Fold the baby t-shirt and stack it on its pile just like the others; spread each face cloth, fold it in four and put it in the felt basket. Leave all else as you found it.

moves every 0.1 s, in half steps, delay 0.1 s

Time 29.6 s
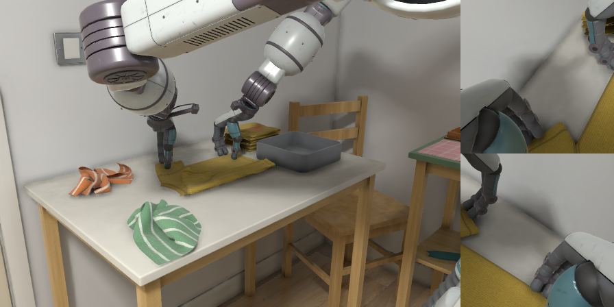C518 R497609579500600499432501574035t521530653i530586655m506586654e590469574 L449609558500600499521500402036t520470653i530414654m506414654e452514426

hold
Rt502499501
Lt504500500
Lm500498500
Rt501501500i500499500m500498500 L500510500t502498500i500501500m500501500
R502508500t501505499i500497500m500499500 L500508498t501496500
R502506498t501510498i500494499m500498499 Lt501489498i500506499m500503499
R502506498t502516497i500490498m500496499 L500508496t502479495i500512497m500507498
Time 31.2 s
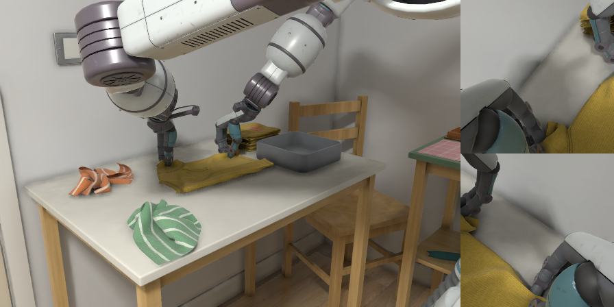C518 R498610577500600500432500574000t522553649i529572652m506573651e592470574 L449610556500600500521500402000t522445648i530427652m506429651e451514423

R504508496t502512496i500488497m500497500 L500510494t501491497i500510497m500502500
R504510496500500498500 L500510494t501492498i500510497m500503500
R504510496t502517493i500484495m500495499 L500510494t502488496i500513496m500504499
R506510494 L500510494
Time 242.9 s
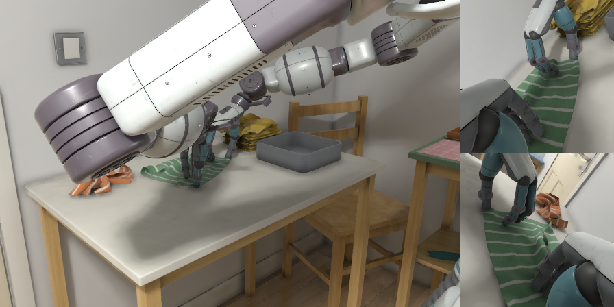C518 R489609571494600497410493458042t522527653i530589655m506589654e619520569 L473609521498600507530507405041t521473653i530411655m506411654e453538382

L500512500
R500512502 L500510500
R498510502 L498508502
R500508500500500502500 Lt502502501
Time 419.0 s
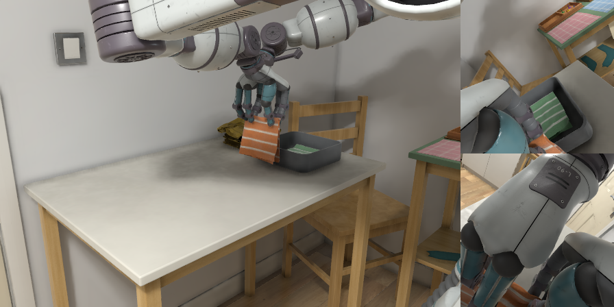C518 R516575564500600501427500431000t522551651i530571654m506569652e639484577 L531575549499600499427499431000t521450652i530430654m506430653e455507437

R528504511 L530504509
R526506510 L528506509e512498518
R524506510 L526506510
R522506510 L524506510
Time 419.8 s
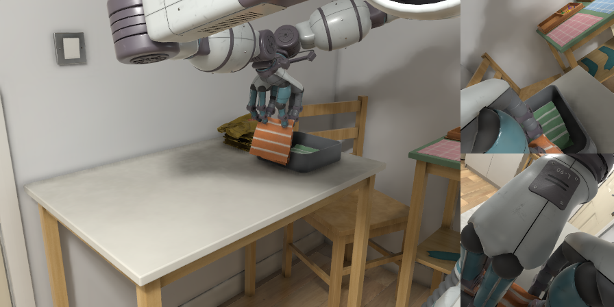C518 R527577568500600501427500431000t522551651i530571654m506569652e648485575 L541577553499600499427499431000t521450652i530430654m506430653e460508444

R520512510 L522512508
R520512510 L520512510
R518512510 L520512510
R518512512 L518510510
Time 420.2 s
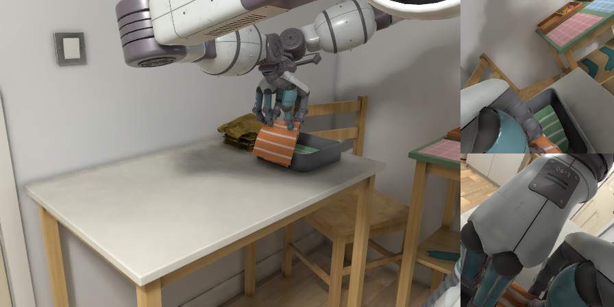C518 R532580570500600500427500431000t522551651i530571654m506569652e651486574 L546580555499600499427499431000t521450652i530430654m506430653e463510447

R518512512 L518510512
R518512514 L518512514e514502516
R516512516 L518514516e516504518
R518514518 L518514518e516506518
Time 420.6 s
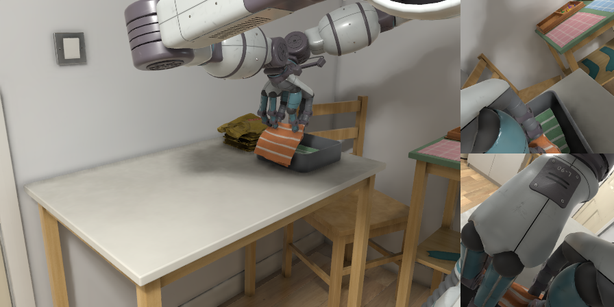C518 R535582573500600500427500431000t522551651i530571654m506569652e654486573 L550582557499600499427499431000t521450652i530430654m506430653e466511450

R518516518e504498500 L520516518e518510518
R518514518 L518512516e518508516
R514510516 L514510514e516506514
R512510512 L512508512e512506510
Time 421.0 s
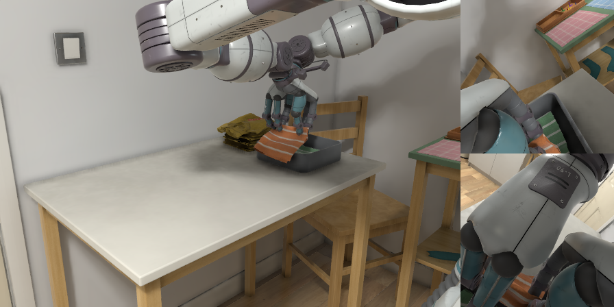C518 R539585577500600500427500431000t522551651i530571654m506569652e655486573 L553585561499600499427499431000t521450652i530430654m506430653e470513454

R506508508 L510508508e508506508
R502502504 Le502500502
hold
hold
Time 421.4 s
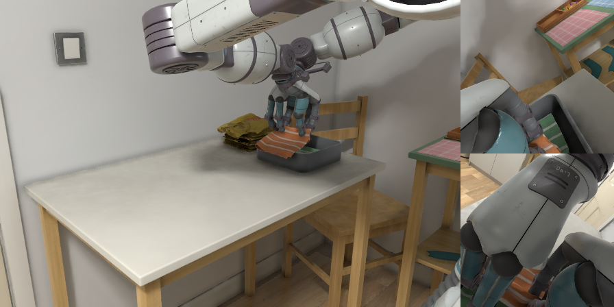C518 R541586578500600500427500431000t522551651i530571654m506569652e656486573 L555587563499600499427499431000t521450652i530430654m506430653e471513455

R500500500
hold
hold
R500502502 L500502500
R500504502 L500504500
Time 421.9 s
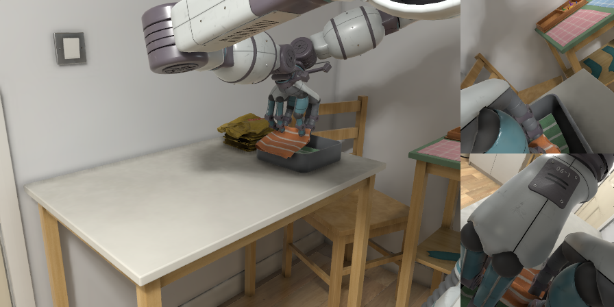C518 R541586578500600500427500431000t522551651i530571654m506569652e656487573 L555587562499600500427499431000t521450652i530430654m506430653e471513455

R502508502 L502508502
R502512502 L504510504
R504514504 L504514504
R504516504500498500500 L506514504
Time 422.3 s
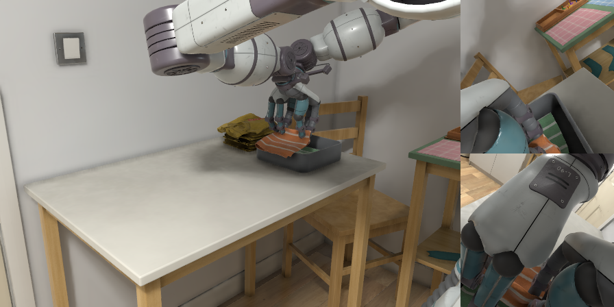C518 R541589578500600500427500431000t522551651i530571654m506569652e655487573 L555589563499600499427499431000t521450652i530430654m506430653e473515455

R504516504 L506516504
R504516504 L506516504
R506514506 L506514504
R506512506 L506512506
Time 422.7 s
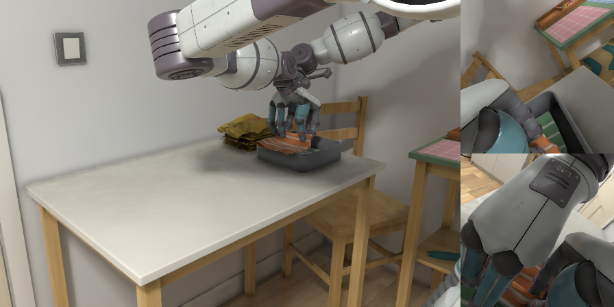C518 R542592579500600500428500431000t522551651i530571654m506569652e655489573 L557592564499600499427499431000t521450652i530430654m506430653e474517456

R506510506 L506510506
R508510506 L506508506
R508508508 L506508508
R508506510 L508508508e514520502
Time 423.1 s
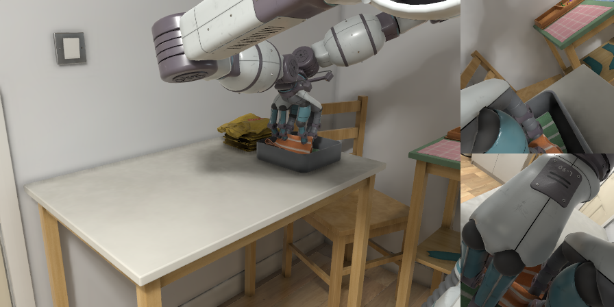C518 R544594581500600500428500431000t522551651i530570654m506569652e655489573 L558594565499600499427499431000t521450652i530430654m506430653e476518457

R508506510 L510508508e516528500
R510508510 L512508510e518528500
R510508510 L510506510e518524502
R510506510 L510506510e518524502
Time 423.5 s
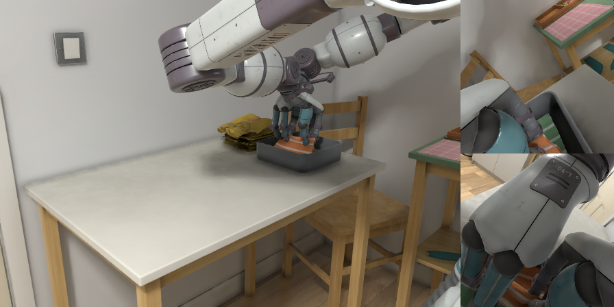C518 R546596583500600500428500431000t522551651i530571654m506569652e656490572 L560595567499600499427499431000t521450652i530430654m506430653e480524458

R510506510 L510506510e518524502
R510506510 L512506510e518524502
R510506510 L510504512
R512506512 L510506510
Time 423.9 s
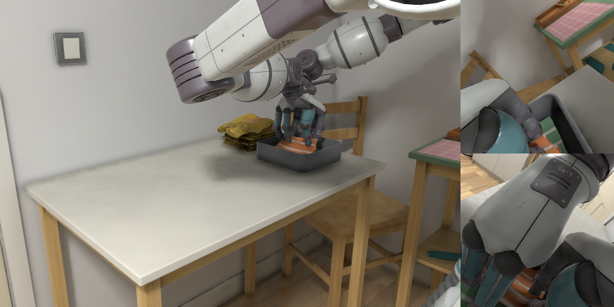C518 R548597585500600500428500431000t522551651i530570654m506569652e657490572 L562597570500600499427499431000t521450652i530430654m506430653e484528458

R512506512 L510506510500498500500
R512506512 L512506510
R510504510 L512504510
R510504510 L512504512
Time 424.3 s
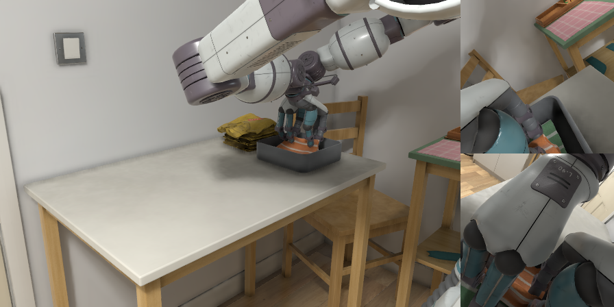C518 R550598587500600500428500431000t522551651i530571654m506569652e658491572 L565598572500600499428499431000t521450652i530430654m506430653e487529460

R512504510 L512504510
R512504510 L510504510
R510504510 L508502510
R508504510 L510502510
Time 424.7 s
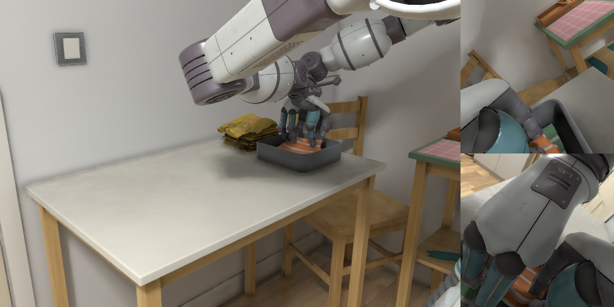C518 R553599589500600500428500431000t522551651i530570654m506569652e658491571 L567599574500600499428499431000t521450652i530430654m506430653e489529462

R510504510 L510504510
R510502510 L510504510
R510502510 L510502510
R508502510 L510502508
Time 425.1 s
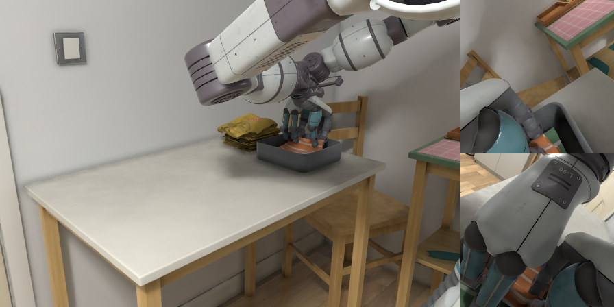C518 R555599591500600500428500431000t522551651i530570654m506569652e659491571 L569599576500600499428499431000t521450652i530430654m506430653e492529464

R508502508e500494500 L508502508
R506502508 L506502506
R504500506 L506500504
R504504502 L504504502
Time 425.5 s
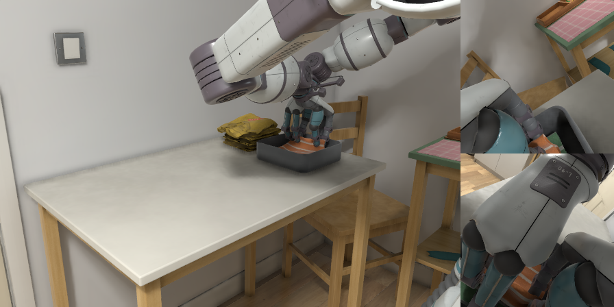C518 R556600593500600500428500431000t522551651i530571654m506569652e659491571 L571600577500600499428499431000t521450652i530430654m506430653e494529465

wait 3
Rt500508497i499493497m500498500 Lt501491497i500507497
Rt500506498i499494498m500499500 Lt501493498i500506498m500501499
Rt500504498i499495498 L500498500t501494498i500505498
R500498498t500499500i500498500m500502501 Lt501499500i499502499m500499500
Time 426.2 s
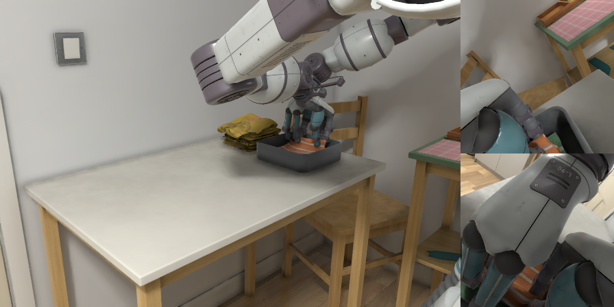C518 R557600593500600500428500431000t522551651i530571654m506569653e659491571 L571600578500600499428499431000t521450652i530430654m505430653e495529465

Rt499494501i500502500m500504501 Lt500505501i500498500m500498501
Rt499492502i500503501m500505502 Lt500507501i500497500m500497501
Rt499491502i500505501m500505501 Lt500509501i500495501m500496501
Rt500493501i500505500m500504500 L500498500m500496501
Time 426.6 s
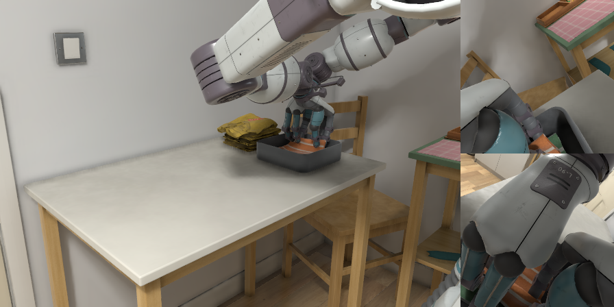C518 R557600593500600501428500431010t521543653i530573655m506574655e659490571 L571600578500600499428499431009t521457653i530427654m505427654e494529465

R500498500i500503500m500503500 Lm500497500
Rt500496500i500504500m500504500 L500496500t500503500i500497500m500496500
R500496500t500498500i500502500m500502500 L500496500i500497500
R500494500t500496500i500504500m500504500 L502494502t500503500i500496500m500496500
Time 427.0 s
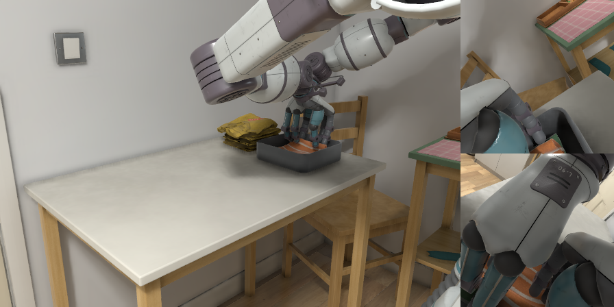C518 R557599593500600501428500431020t521538653i530578655m506578654e660490571 L571599578500600499428499431018t521461653i530423655m505423654e494529465

R502490502t500498500i500502500m500502500 L502490502m501496500
R502488502t500497500i500503500m500503500 L502488502t500503500i500497500m501495500
R502486502i500502500 L502486502t500503500
R502484502t500497500i500503500m500503500 L502484502t500503500i500498500m500498500
